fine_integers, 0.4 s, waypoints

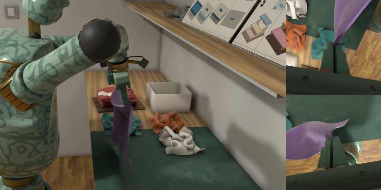R 391 -107 298, 20 14 -97, 2 -99 -14, 2. L 391 113 299, 21 1 -98, -98 -2 -21, 3. Base. Camera 240 -1108 693, 20 92 -35, 98 -19 5
39082,-10710,29784,-29866,-80,-3098,236,39064,11341,29891,-21235,20868,-2132,277,0,0,0

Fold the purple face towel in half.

39088,-11568,29770,-29867,-75,-3104,0,39035,11617,29889,-21226,20864,-2145,0,2,-13,-1
